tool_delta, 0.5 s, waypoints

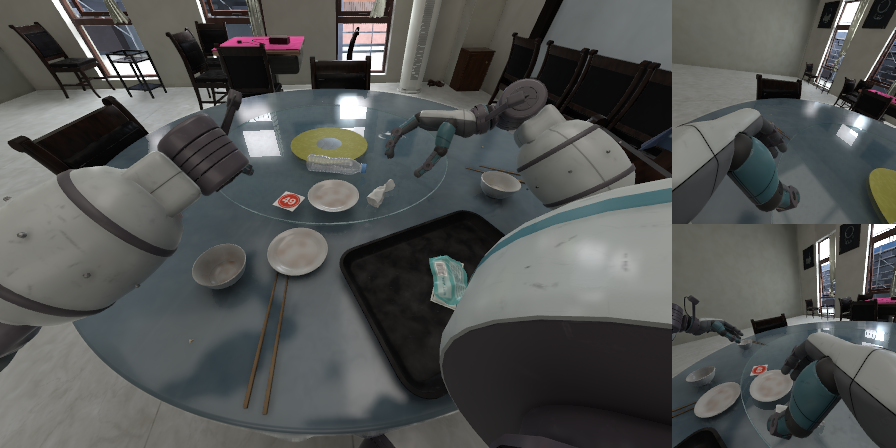R 174 300 519, -59 73 -36, -69 -22 69, 70, tips 21 12 153, 30 103 154, 6 103 155. L -252 300 484, 16 70 69, 97 2 -24, 62, tips 21 -17 154, 30 -99 155, 6 -99 155. Camera 479, 0 71 70, 100 0 0

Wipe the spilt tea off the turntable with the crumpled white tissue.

R511491496501501500501t501499500i500501500m500500500 L500500497500500500500t500500500i500500500m500500500
